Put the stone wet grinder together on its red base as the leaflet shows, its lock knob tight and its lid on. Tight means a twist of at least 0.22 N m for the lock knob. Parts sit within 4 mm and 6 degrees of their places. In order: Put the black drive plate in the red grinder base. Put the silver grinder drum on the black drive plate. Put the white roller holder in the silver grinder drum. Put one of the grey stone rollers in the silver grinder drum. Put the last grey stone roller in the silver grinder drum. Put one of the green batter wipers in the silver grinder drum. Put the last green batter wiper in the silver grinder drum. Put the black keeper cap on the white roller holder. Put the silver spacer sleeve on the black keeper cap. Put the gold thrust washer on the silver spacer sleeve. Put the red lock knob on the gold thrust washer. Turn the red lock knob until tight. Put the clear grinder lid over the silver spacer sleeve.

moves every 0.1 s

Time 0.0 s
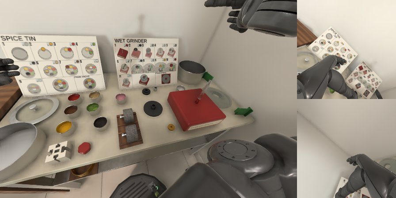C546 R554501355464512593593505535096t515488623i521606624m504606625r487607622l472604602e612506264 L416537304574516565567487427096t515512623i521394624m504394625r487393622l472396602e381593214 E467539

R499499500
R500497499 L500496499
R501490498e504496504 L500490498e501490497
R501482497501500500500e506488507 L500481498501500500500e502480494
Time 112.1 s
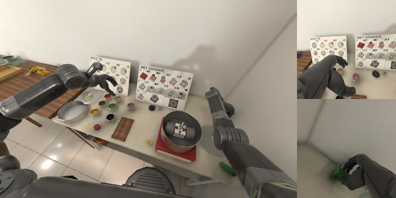C547 R634652355520597489594477475018t515530624i523564625m506563625r490540566l479539559e579601291 L447594361547588507514500401072t515497624i524410625m507410625r490460566l478461559e370570281 E507547

Ri500497500m500495500
Rt500504500i500496500m500495500
Rt500503500m500495500
Rt500503500i500496500m500495500
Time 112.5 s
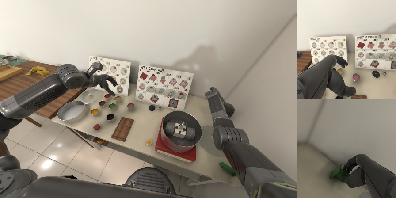C547 R634652355520597489594477475007t515536624i524559625m506556625r490540566l479539559e579601291 L447594361547588507514500401072t515497624i524410625m507410625r490460566l478461559e370570281 E507547

Rt500504500i500496500m500495500
Ri500496500m500495500
Rt500499500i500496500m500500499
Ri500496500
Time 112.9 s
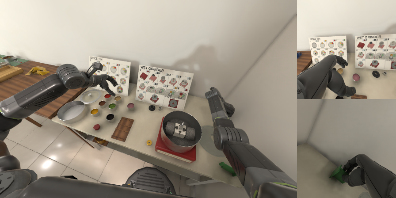C547 R634652355521597489594477475002t515538625i524556625m506553626r490540566l479539559e579601291 L447594361547588507514500401072t515497624i524410625m507410625r490460566l478461559e370570281 E507547

Rt500505498i500499499m500496498
Rt501514495i499497498m500492497r500500498l500500498
Rt502521493i498494497m499489496r500500497
Rt502521492i498492497l501500497
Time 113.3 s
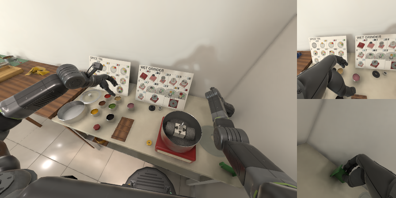C547 R634652355520597489594477475000t516539624i523555625m507552625r490540564l479539558e579601291 L447594361547588507514500401072t515497624i524410625m507410625r490460566l478461559e370570281 E507547

R500493499r500500497
R500483499m499490495r500500497l501501498
R495471501500497500500l501501498
R485461504501493500500r500500497l500500498
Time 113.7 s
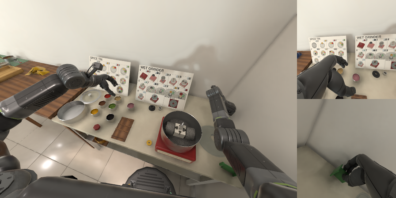C547 R634646356521597490594477476000t516539624i523555625m506552625r490540561l479540555e579602290 L447594361547588507514500401072t515497624i524410625m507410625r490460566l478461559e370570281 E507547

R474456507502487500500l500500498
R467455510502482501500
R466459511502476501500r500501497l500501498
R467464512503473501500e503511487
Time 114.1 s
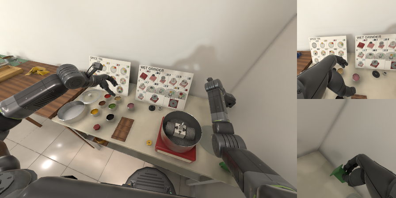C547 R622629360521598497598479498000t516539624i523555625m506552625r490540559l479540553e577607285 L447594361547588507514500401072t515497624i524410625m507410625r490460566l478461559e370570281 E507547

R470470511503471501500t501519493m500489494
R473472512504470502500
R474474512504470503500r499501499l500501499
R475474512503470503500
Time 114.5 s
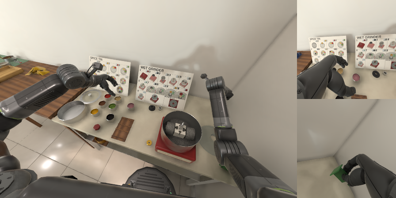C547 R612619365519598509593479531000t516539624i523554625m509551625r490541557l479541552e580611281 L447594361547588507514500401072t515497624i524410625m507410625r490460566l478461559e370570281 E507547

R475474512503470503500
R475474512503470503500r500502499
R475474512503470504500
R475474512502470504500
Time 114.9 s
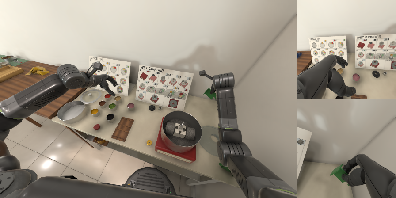C547 R601609371510598518573481566000t517539624i523554625m509551625r490543556l478542551e582610280 L447594361547588507514500401072t515497624i524410625m507410625r490460566l478461559e370570281 E507547

R476474512502471504500
R477475512502472504500
R480479510501476504500
R485484507500482503500
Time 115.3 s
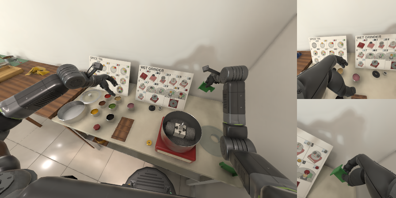C547 R589599376496598521540482590000t517539624i523554625m509551625r490543556l478542551e584606284 L447594361547588507514500401072t515497624i524410625m507410625r490460566l478461559e370570281 E507547

R491490504500489502500
R497495501
Ri499493497m496489493
R501499499501500500500
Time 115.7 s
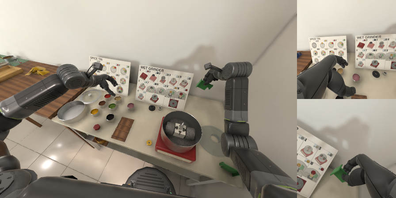C547 R587596378492598520531483594000t516539624i524554625m508551625r490543556l478542551e585604285 L447594361547588507514500401072t515497624i524410625m507410625r490460566l478461559e370570281 E507547

hold
Rm501490495
hold
hold
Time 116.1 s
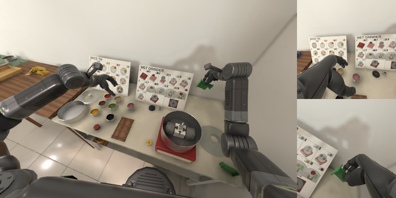C547 R587596378492597521531482593000t516539624i524555625m504551625r490543556l478542551e585604285 L447594361547588507514500401072t515497624i524410625m507410625r490460566l478461559e370570281 E507547

B497502496
B490509485
R500498497t499519492 B480518468
B470527453
